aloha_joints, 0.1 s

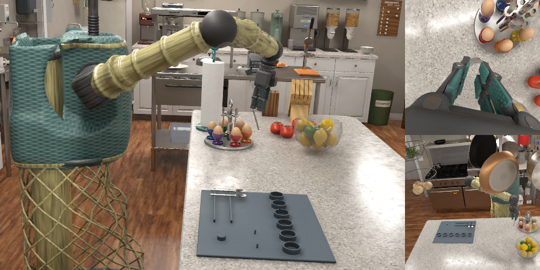R joints 122 29 61 99 -53 -75 -87, 713 -38 218, -14 10 -99, 58 81 0, 21. Torso joints 686. Base. Camera 260 -2024 665, 11 95 -28, 99 -10 4
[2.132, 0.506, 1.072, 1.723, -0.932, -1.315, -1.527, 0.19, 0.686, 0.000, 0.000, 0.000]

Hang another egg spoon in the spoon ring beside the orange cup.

[2.051, 0.417, 1.160, 1.581, -0.837, -1.438, -1.778, 0.11, 0.686, 0.000, 0.000, 0.000]
